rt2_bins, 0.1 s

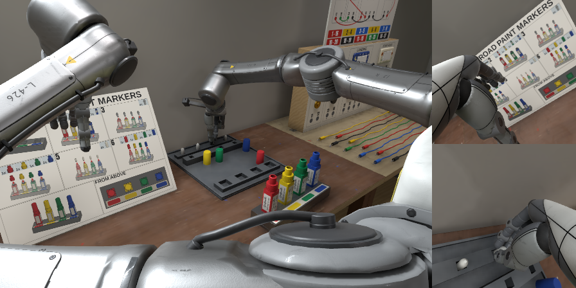R 865 -268 44, 0 0 -100, 70 -72 0, 3, tips 17 40 134, 25 58 135, 6 61 135, -11 44 63. L 635 228 274, 0 0 -100, -100 0 0, 104, tips 9 10 133, 25 -112 135, 7 -113 135, -11 -113 131. Base. Camera 41 371 530, 70 -56 -44, -61 -79 3

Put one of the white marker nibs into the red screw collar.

0 117 131 140 128 128 117 255 128 128 128 128 128 128 128 128 128 128 128 128 128 128 128 128 128 128 0 128 128 128 128 128 128 128 128 128 128 128 128 128 128 128
